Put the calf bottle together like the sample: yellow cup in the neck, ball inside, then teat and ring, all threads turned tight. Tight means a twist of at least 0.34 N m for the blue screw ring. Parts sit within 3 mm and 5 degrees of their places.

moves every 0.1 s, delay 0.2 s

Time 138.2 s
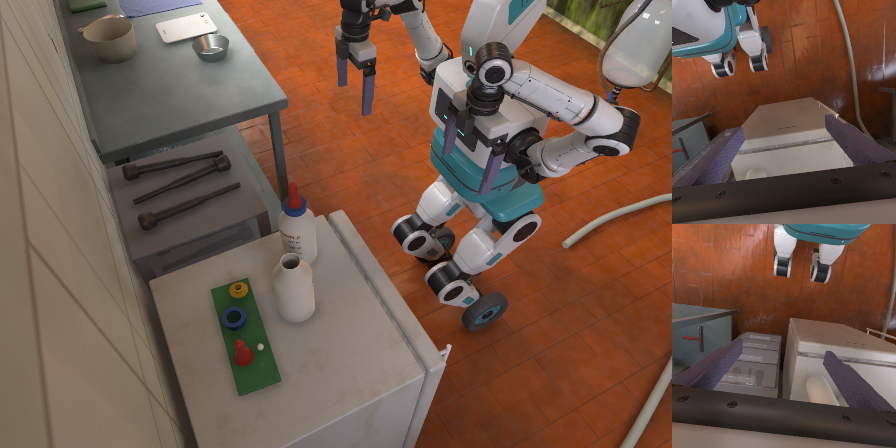C550 R510696518500600500543500410128e544657579 L570693447500600500543500410128e637661442

hold
R500498500 L500498500
R500494500e500494500 L500494500e500494500
R500488500e500486501 L500488500e500487500
R500482500e500481501 L500482500e500481499
R500477500e500480499 L500477500e499479501
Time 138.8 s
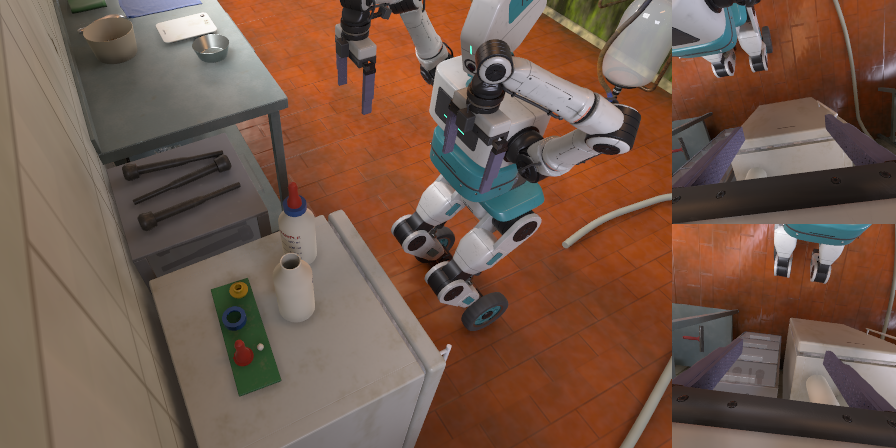C550 R510693518500600500543500410128e544654578 L570690447500600500543500410128e636658442

R500474500e500480497 L500474500e498478502
R500475500e500480497 L500475500e499478502
R500478500e500479499 L500479500e500479500
R500480500e500479500 L500480500e500479500
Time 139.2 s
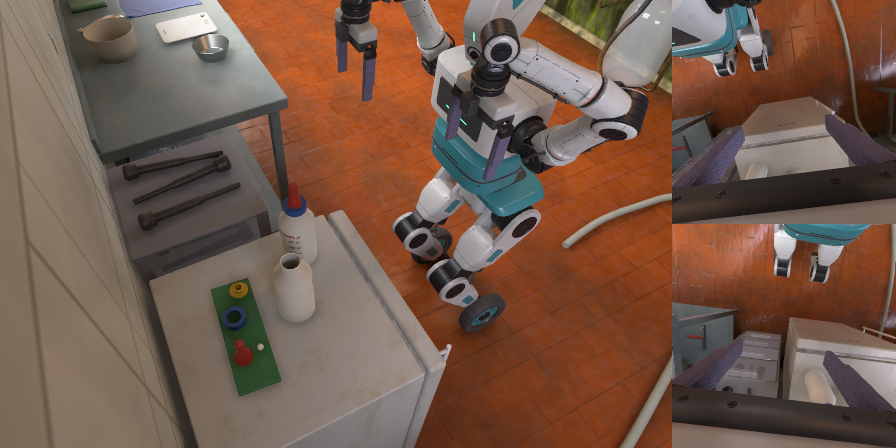C550 R510682518500600500543500410128e544645578 L570680447500600500543500410128e636649443

R500480500e500479500 L500480500e500480500
R500481500e500480501 L500481500e500480500
R500481500e500480500 L500481500e500480500
R500480500e500480500 L500480500e500480500
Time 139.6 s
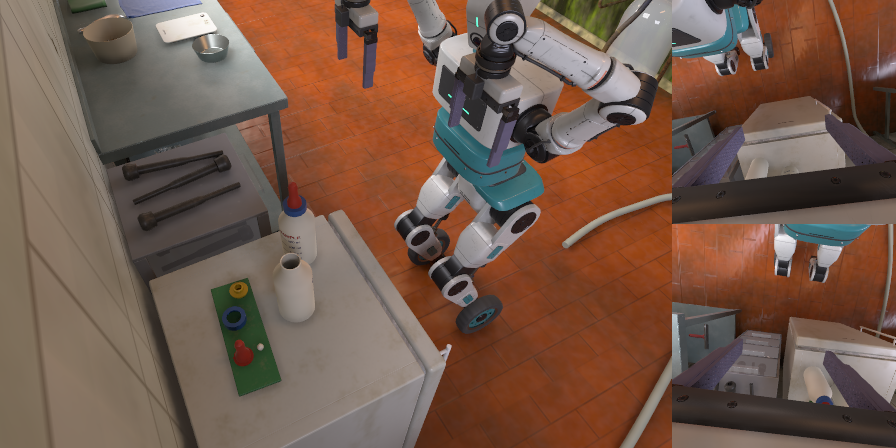C550 R510673518500600500543500410128e545636578 L570671447500600500543500410128e636640443

R500480500e500480500 L500479500e500480500
R500481500e500480500 L500480500e500480500
R500481500e500480500 L500481500e500480500
R500481500e500480500 L500482500e500480499
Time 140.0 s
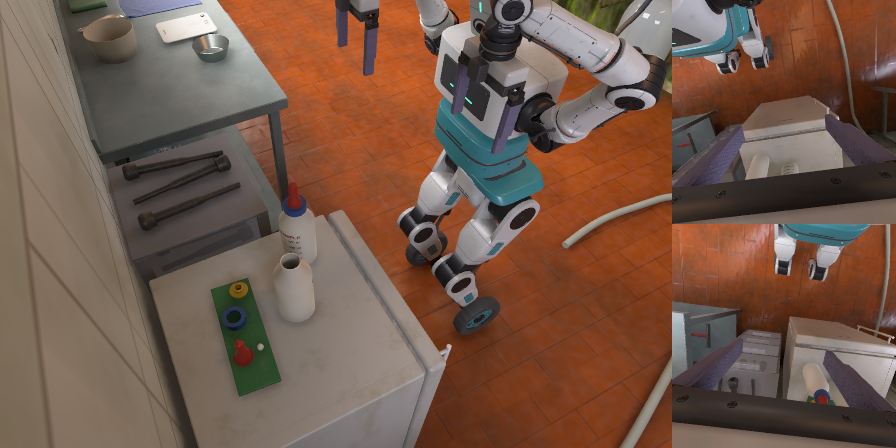C550 R510665518500600500543500410128e545628578 L570662447500600500543500410128e636631443

R500480500e500480500 L500481500e500480499
R500481500e500480501 L500481500e500480499
R500485500e499479503 L500485500e502481498
R500491500e500484503 L500491500e502487498
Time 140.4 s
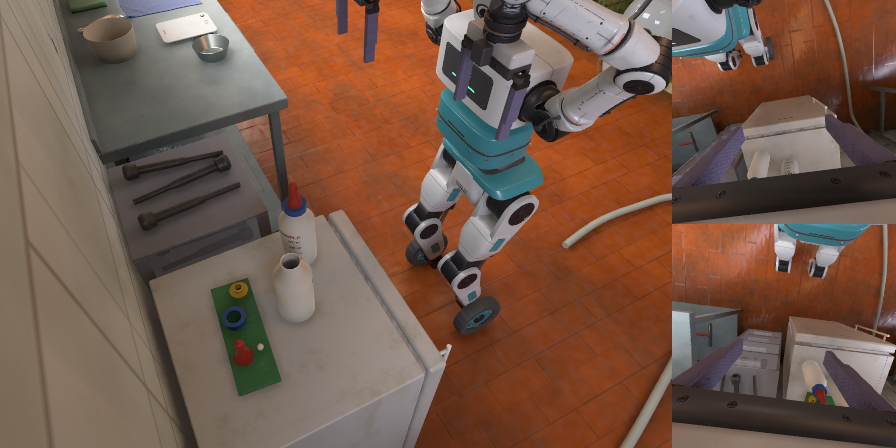C550 R510656518500600500543500410128e545619578 L570654447500600500543500410128e636622443

Re500493502
hold
hold
hold
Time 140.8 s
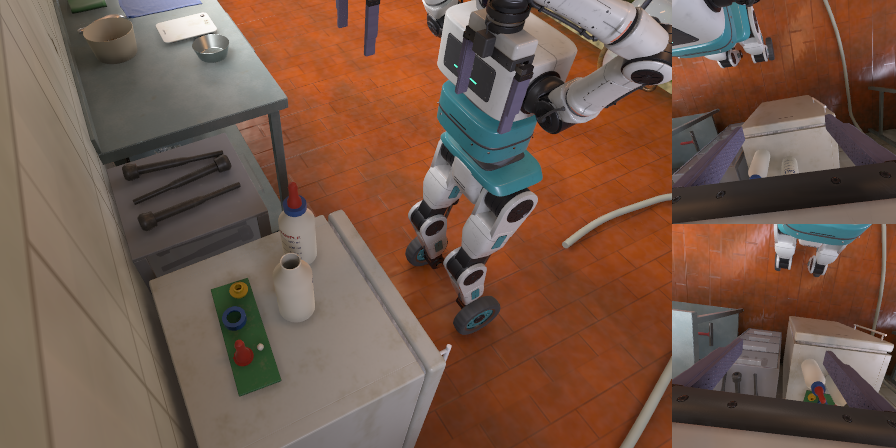C550 R510654518500600500543500410128e544615579 L570652447500600500543500410128e637619442

hold
B500500504
B500500515
B500500529
R501499498 L501500499 B500500541
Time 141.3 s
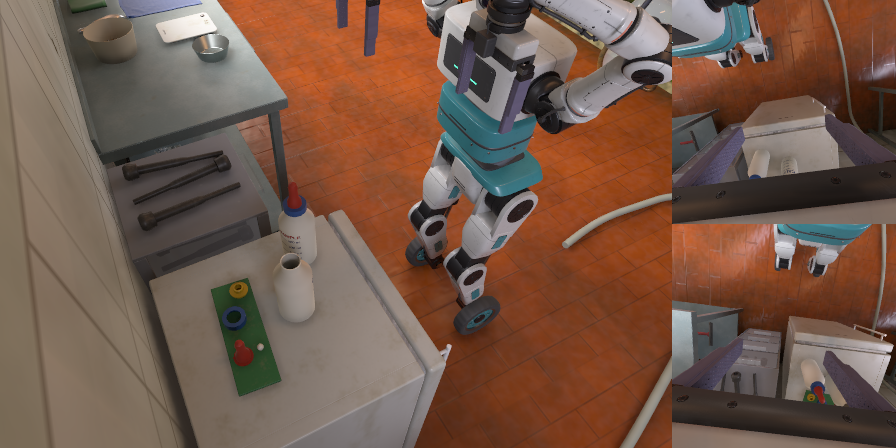C550 R511654516500600500545500411128e544615577 L572651446500600500545500410128e638619443

B500500552
B500500562
L501500500 B500500569
B500500573
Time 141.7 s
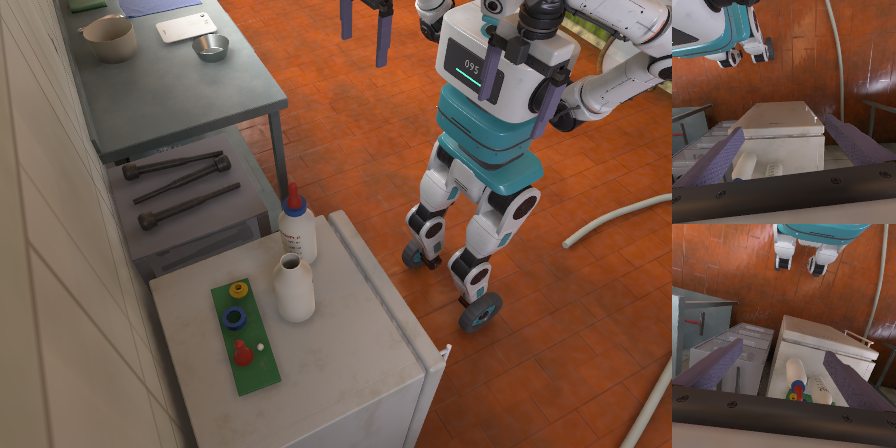C550 R517654500500600500558500418128e540615566 L588651440500600500558500418128e654619447

L501499500 B500500575
B500500574
R500500500 B500500570
B500500565
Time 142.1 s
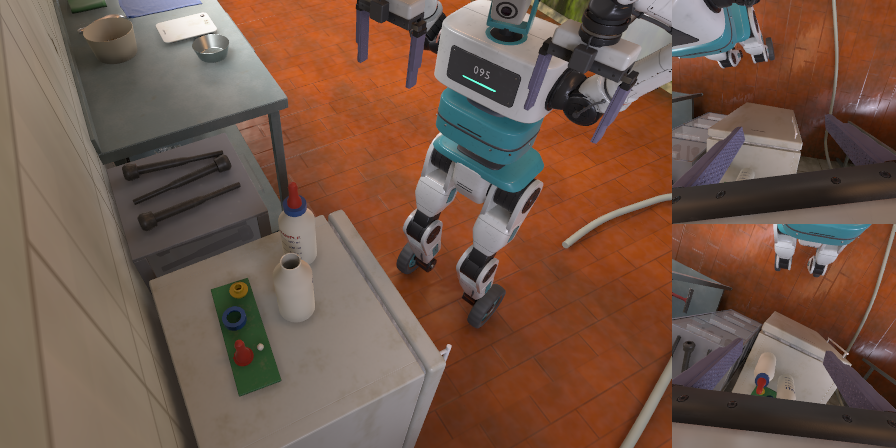C550 R530654479500600500575500433128e538615548 L613651437500600500574500433128e676619458

R500500500 B500500557
B500500547
L499500500 B500500535
R499500501 B500500522
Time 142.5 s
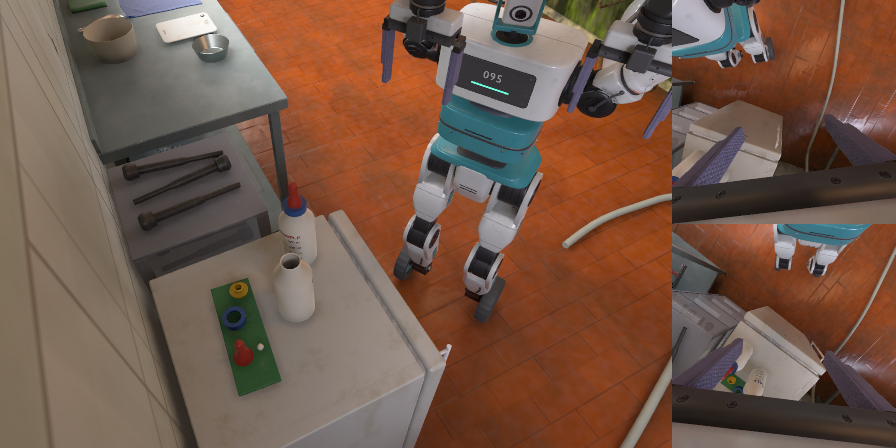C550 R543654465500600500585500447128e539615534 L632651438500600500585500447128e690619470

B501500509
R498500501 L498500500 B506500503
B517500505
B530500511
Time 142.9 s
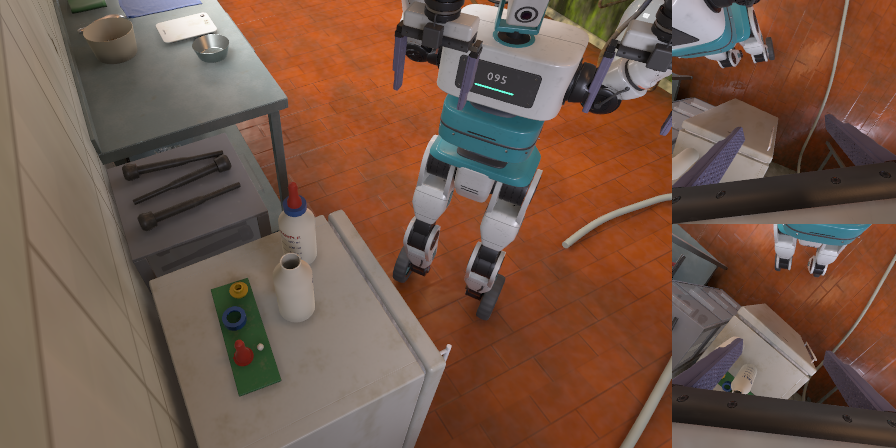C550 R546654462500600500587500451128e539615530 L636651438500600500587500451128e693619472

B542501516
B552501519
B558501522
R500500499 L500500499 B562501523
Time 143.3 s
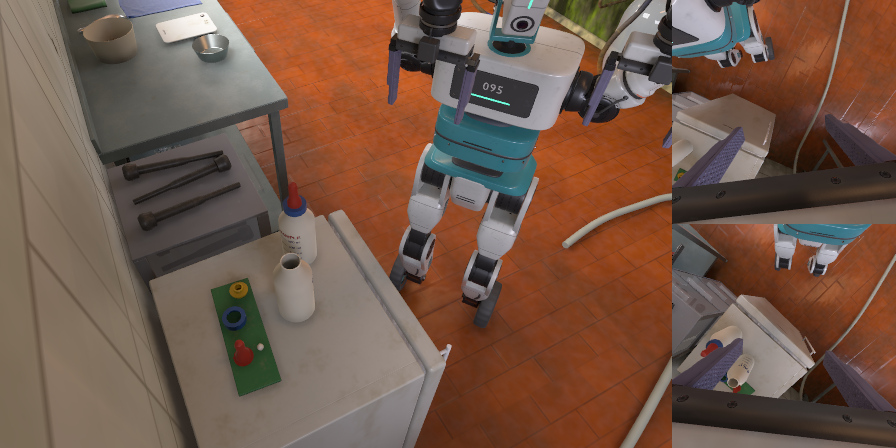C550 R542654444500600500589500455128e531615512 L633651424500600500589500455128e688619461

B563501524
R501500499 B562502523
B559502522
L501500501 B553501520
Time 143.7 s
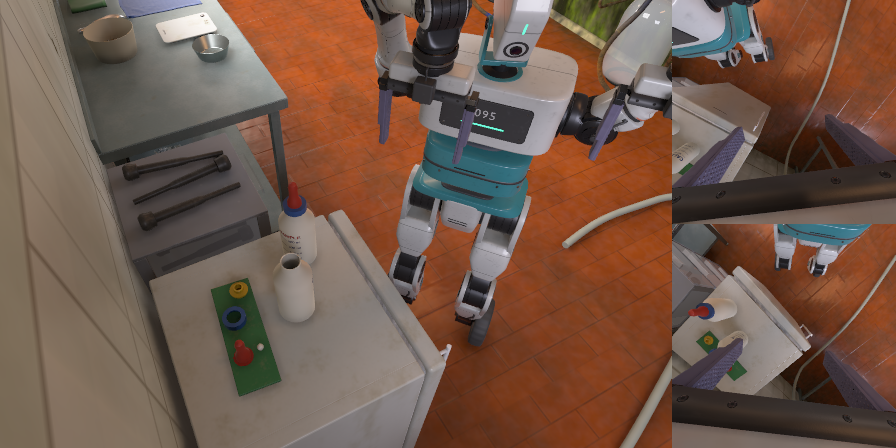C550 R537654414500600500592500461128e522615482 L629651401500600500592500461128e681619442

B544500517
L500499502 B533500512
B521500508
B509500504
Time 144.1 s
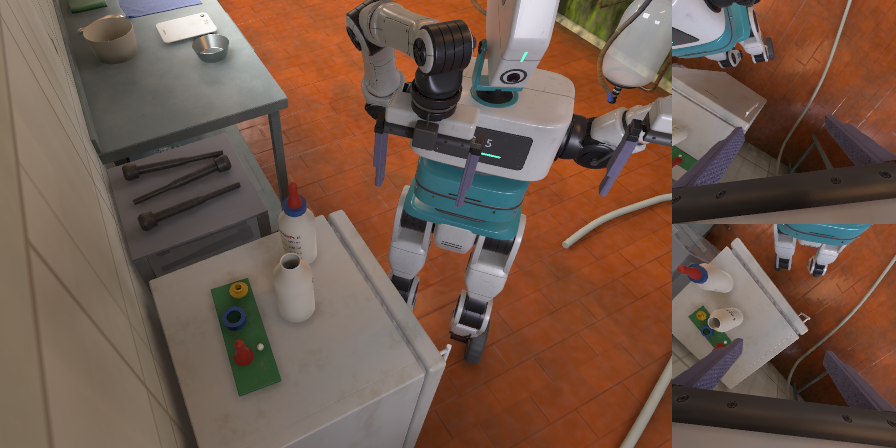C550 R534654392500600500594500466128e516615459 L627652383500600500594500466128e677619427

hold
hold
hold
hold
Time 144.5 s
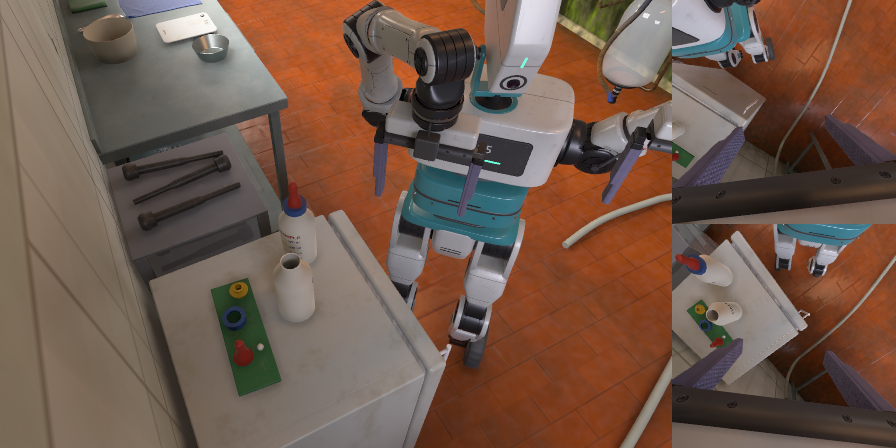C550 R534654390500600500594500467128e515615457 L627651383500600500594500467128e677619426

hold
hold
hold
hold
Le497496506
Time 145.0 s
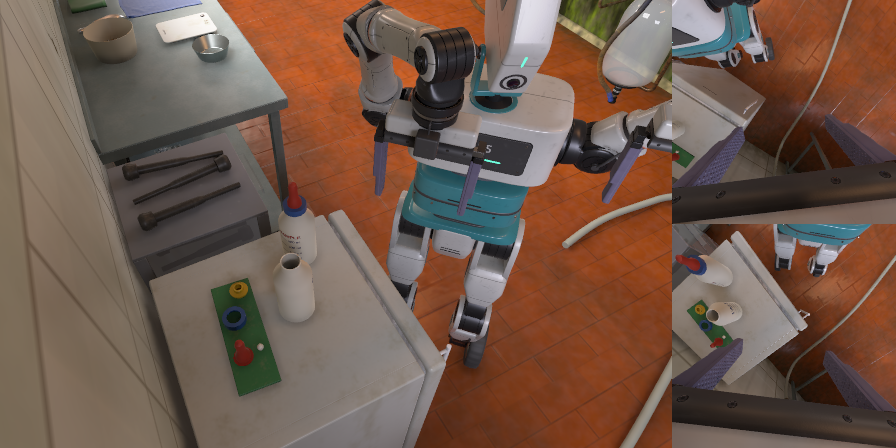C550 R534654390500600500594500467128e515615457 L627651382500600500594500467128e677619426

Le495493510
R498501501500500500460 L500501500e497494510
R491505503500501500460e488500504 L500511499498503502500e506500509
R481511505500501500460e475502507 L500524497497506505500e519509507
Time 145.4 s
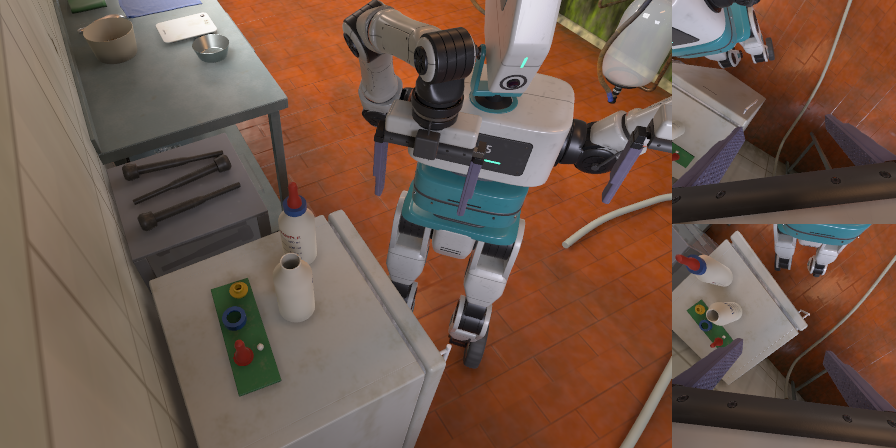C550 R534654390500600500594500467128e515615457 L627652382500600500594500467128e676617429

R468518509500502500460e461506511 L499539496495508507500
R459522512500503500460e453510515 L499550495493511509500
R455525513500503500460e453513516 L499554496492512510500
R455525513500503500473e459512518 L499554496492512511500
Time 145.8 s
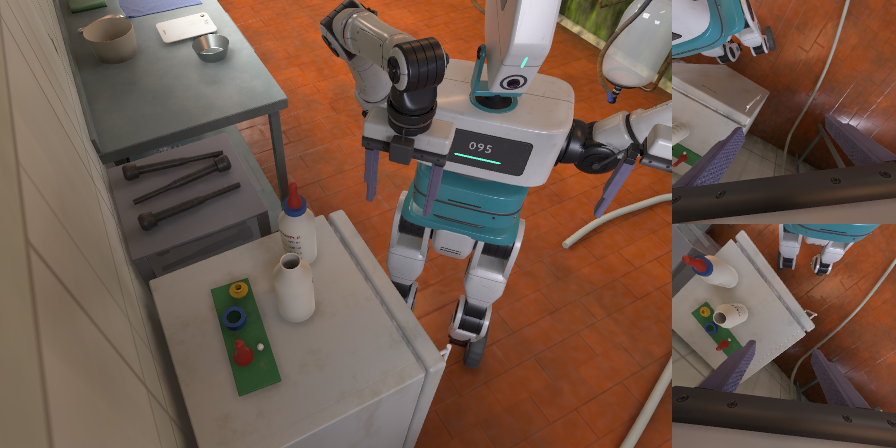C550 R521661394500600500593500464069e500617462 L627667381490599493589506455128e688625431

R455525514500503500500 L499554495493513511500
R455525514500504500500e463518517 L499554495493513510500
R454525513501504500500 L498554496493512510500
R454525513501503500500 L498553497493512510500
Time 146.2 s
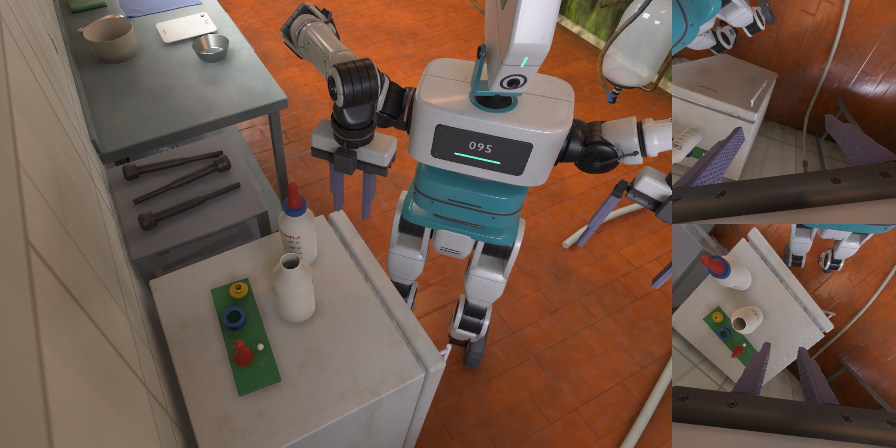C550 R502672399500600499591499459042e482624470 L626691379472595486577514438128e706647428

R458523512500503501500 L496550498493512509500
R461521511500503501500e476522514 L493546499493511509500
R460522512500503501500 L483543501493511509500
R456524512501503500500 L471541504493511509500e490563504
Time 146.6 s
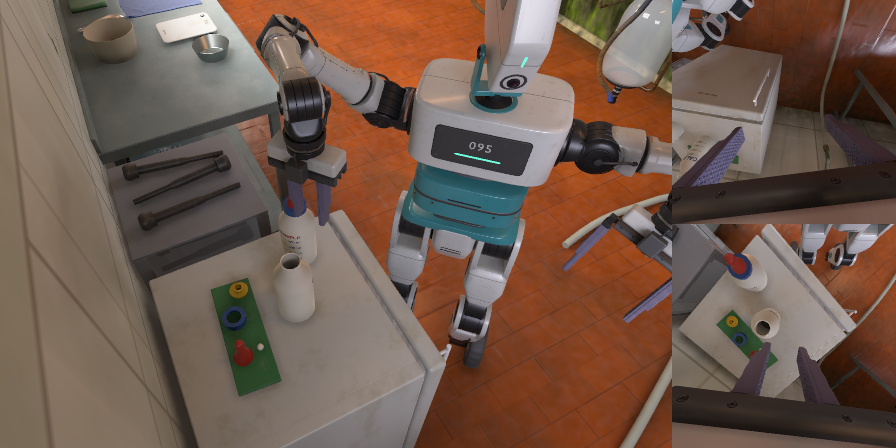C550 R483682405500600499589500455042e470633477 L624713378455588482562516424128e713687423

R455524513501503500500 L462532508494510508500e494527504
R457524513500503500500e483523514 L456521510495508507500e493507493
R460524512500503501500e483526513 L453513511496506505500e490503480
R463523511500503501500 L454508510497505505500e481514473
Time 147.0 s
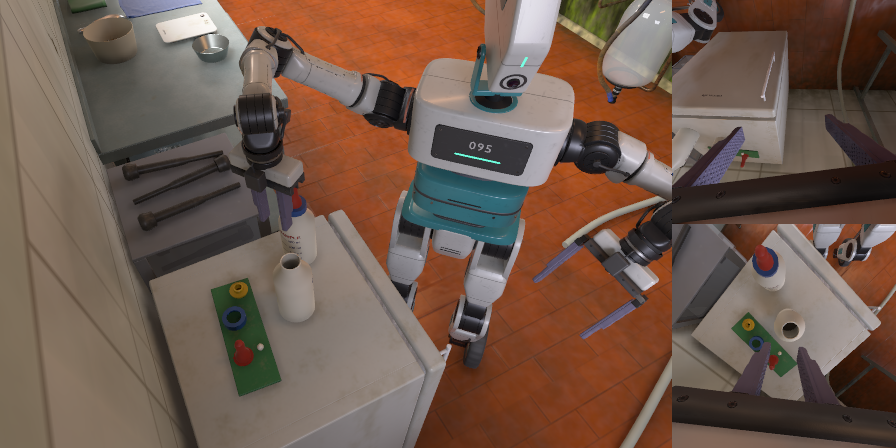C550 R464693410501600500587499451042e462643483 L608727381442580482548516414128e709704423

R465523510500503501500 L455505510497505505500
R466529510500503500500 L452506511497505505500
R465536510500503500500e489524510 L447506513497505505500
R469543509500504501500e489526509 L445506514497506505500
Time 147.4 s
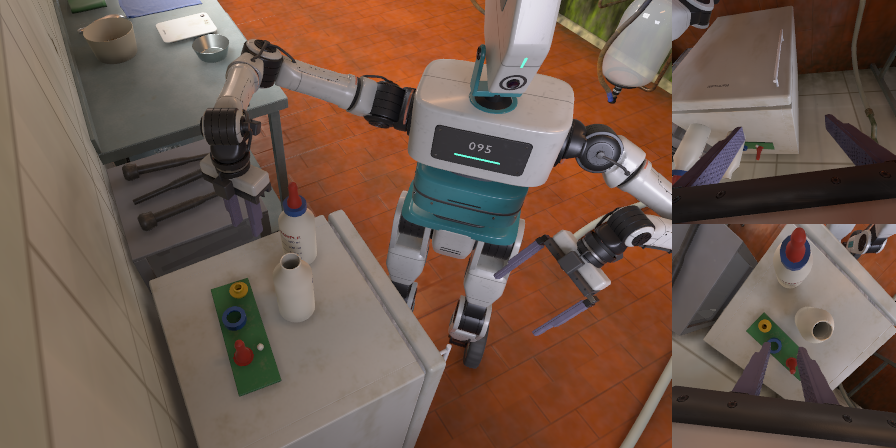C550 R449704415500600500585500447042e456652488 L588731385435575483540514409128e697714410

R475546507500504501500e491526508 L445506513496506505500
R482548505500503500500e493525506 L446507513496506505500
R488551503500503500500e494526505 L446507513497506505500
R494553502500504500500 L446507513497506505500
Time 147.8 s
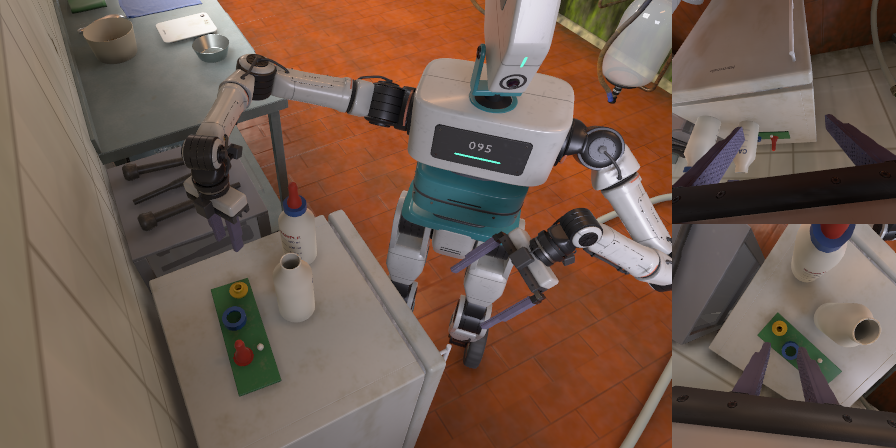C550 R437724418500600500582500443042e452663491 L564733391429569486530512405128e675728400

R498553501500504501500 L446507513497506505500
R499550500499503501500 L446507513496505505500e461506493
R500545500499502500500 L446507513496505505500e466494487
R500533500500502500500e498513498 L447507512497506505500e468490487
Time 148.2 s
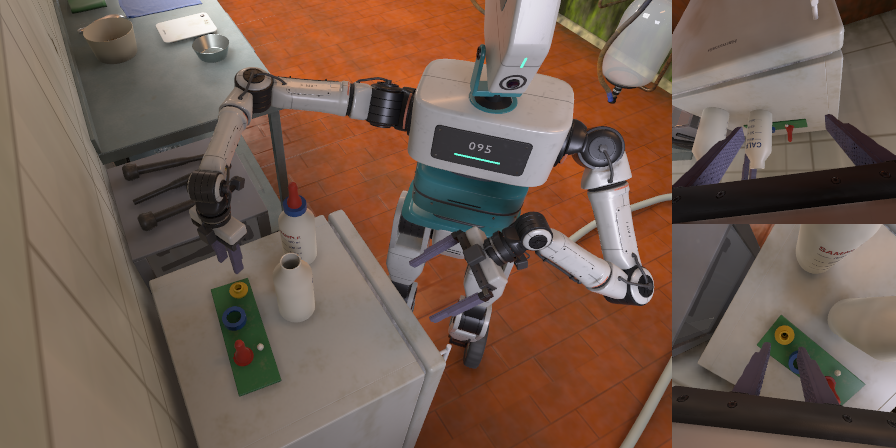C550 R435747419500600500579501438042e451671491 L540736397423563489521508403128e655733397

R500521500500502500500e499510499 L447507512497506506500e467491490
R500510500 L447507512497506506500e466489491
L447507512497506505500e464487491
L450507511497505505500e464487494
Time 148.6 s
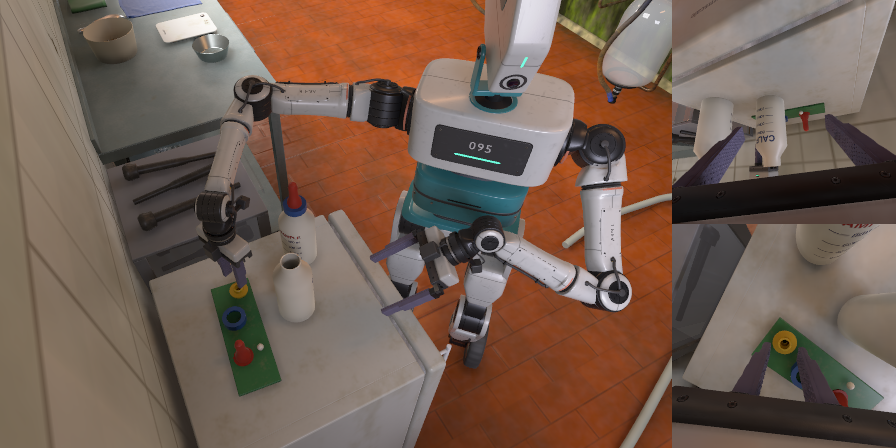C550 R435757419500600500577500436042e450675490 L516739404418556493511504401128e640729392

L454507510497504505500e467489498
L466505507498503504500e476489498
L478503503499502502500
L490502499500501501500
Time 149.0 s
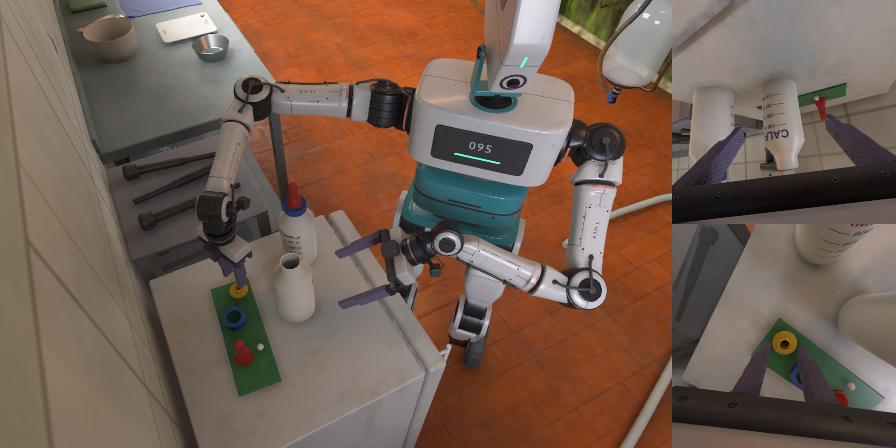C550 R435757419500600500577500436042e450675491 L497742409414551496504500400128e625723390

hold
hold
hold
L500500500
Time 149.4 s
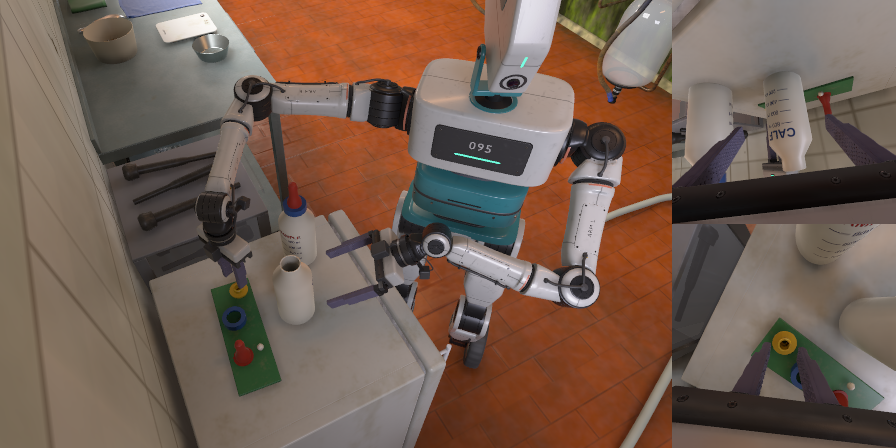C550 R435757419500600500577500436042e450675491 L494742409413550497503499400128e623723390

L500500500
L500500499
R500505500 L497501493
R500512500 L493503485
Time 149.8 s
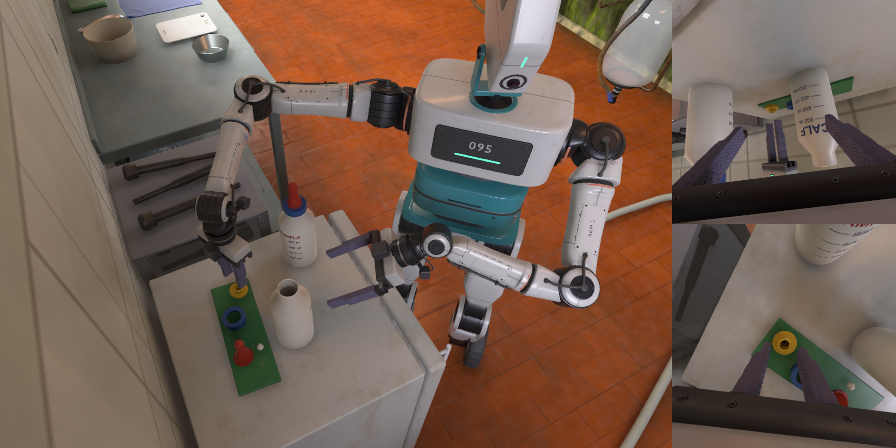C550 R435757419500600500577500436042e450675491 L494742409413550497503500400128e623723390

R500519499 L486506474e495480490
R500523499 L481508465e490464484
R500520499 L473508466e479457487
R500513500 L465509475501500500500e465459496
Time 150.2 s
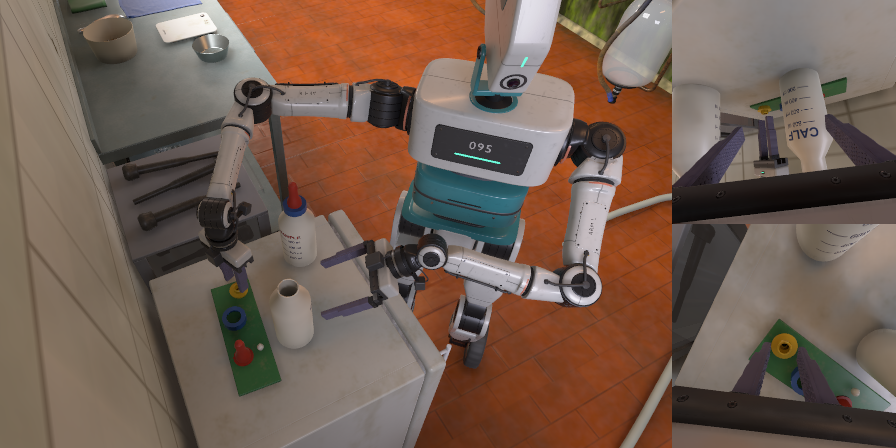C550 R435764418500600500577500436042e450676489 L488745398413550497503500400128e621714386

R499506500 L461508486e460468506
L462506495e458476513
R500500500 L471505499e467482513
L481503500e478492511
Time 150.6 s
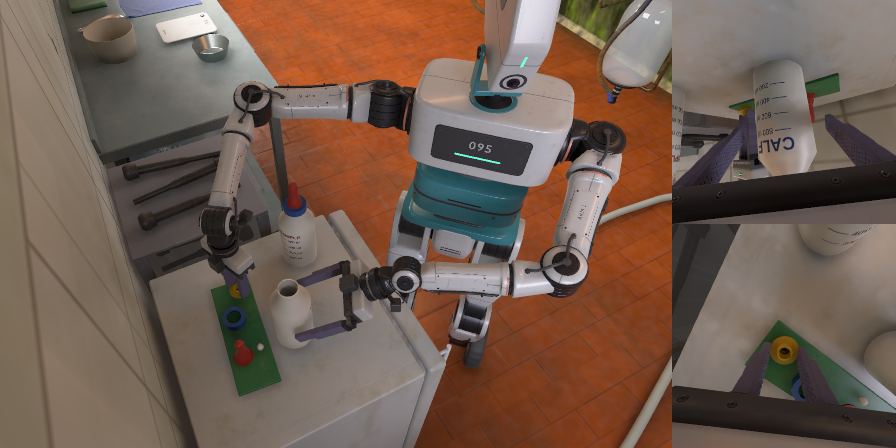C550 R435768418500600500577500436042e450677488 L473748391413550498503501400128e605700388

L491501500e489498506
L497501501
hold
hold
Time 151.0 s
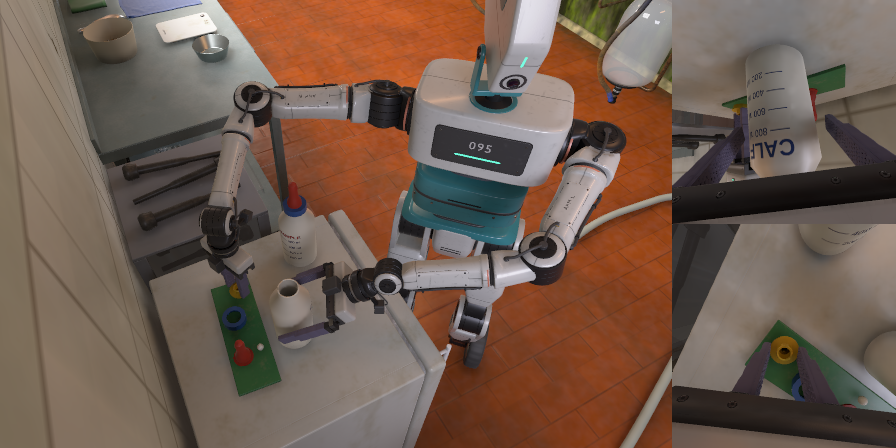C550 R435768418500600500577500436042e450677488 L467749391413550498503500400128e599697390

hold
L500500501
R500500500500500500475 L500500501500500500460
L500500500500500500460
L500500500499500500460
hold
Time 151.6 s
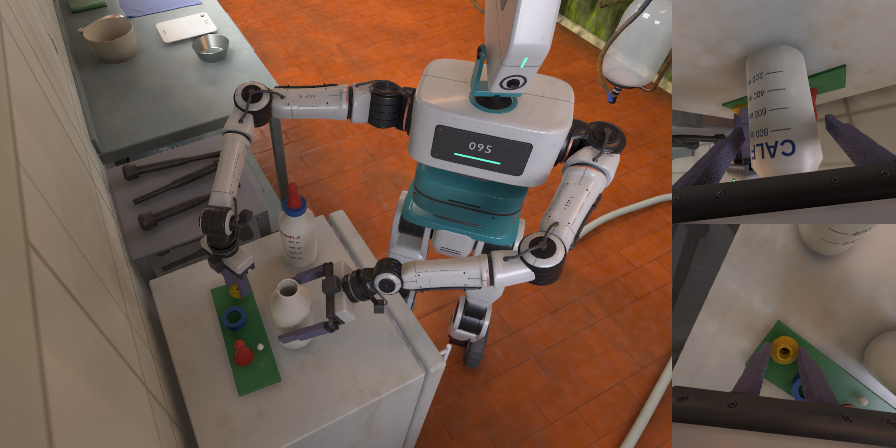C550 R435768418500600500577500436042e450677488 L467749391413550498503501400128e599697391

L500500500500500500460
L500500500500500500478
hold
R500500500500500500493 L500500500
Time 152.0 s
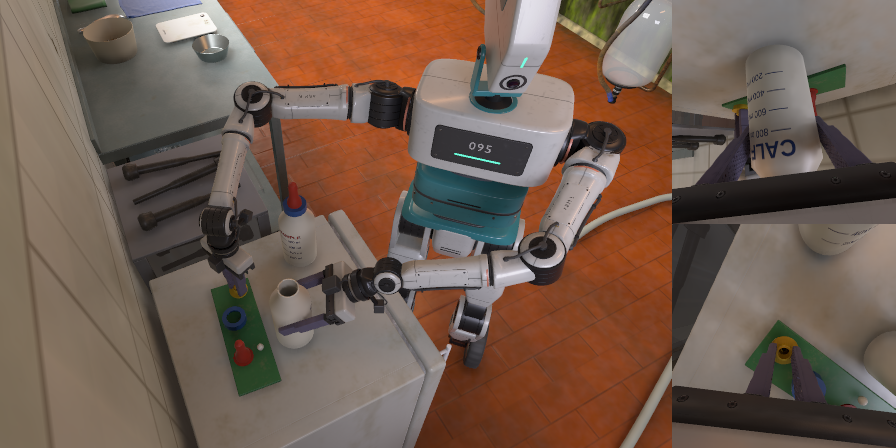C550 R435768418500600500577500436023e450677488 L467749391413550497503500400091e599697391

R501496500 L500500500500500500491
R502485499500501500500
R505473496500505500500
R512465491500512500500
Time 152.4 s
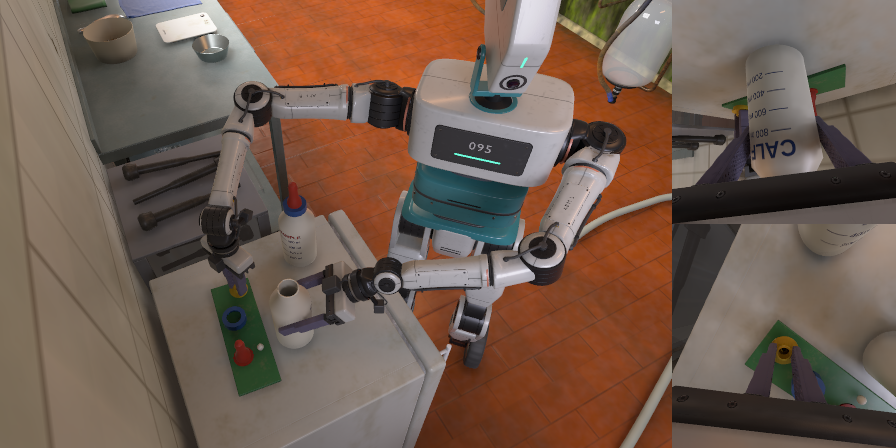C550 R436765418500600500577500436023e450677489 L467749391413550497503500400091e599697391

R518461487500517500500
R520460486500519499500
R520461486500519499500e503484490
R519462485500519500500
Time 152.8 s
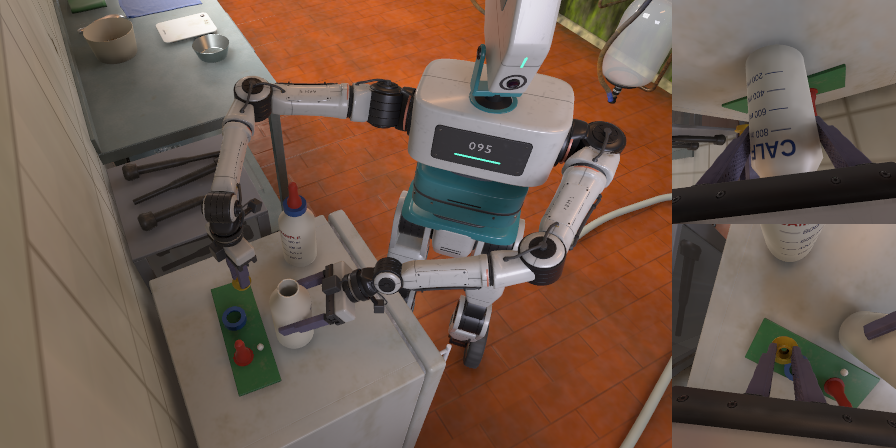C550 R442749413500600500560500420023e451673488 L467749391413550497503500400091e599697391

R519462485501519500500
R520462486501520499500
R520461486500520500500
R519461486500519500500
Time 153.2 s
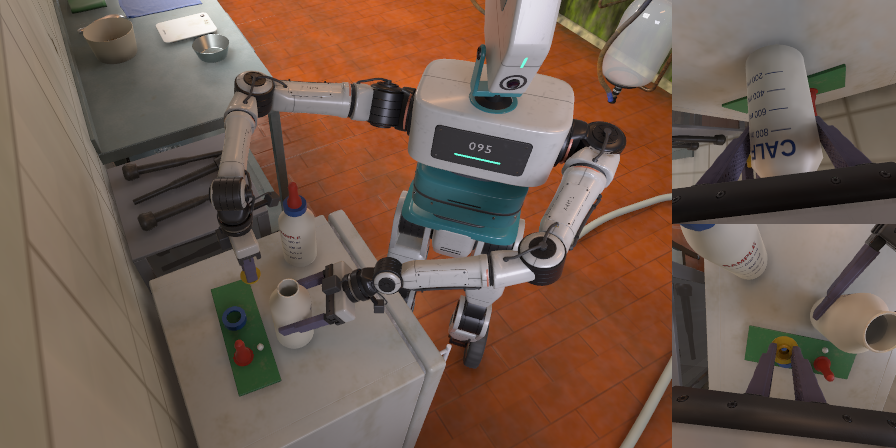C550 R451732407500600500535500406023e453665482 L467749391413550497503500400091e599698391

R519461486500519500500
R519462486500519500500e510479485
R519463486500519500500e512477485
R518466487500519500500
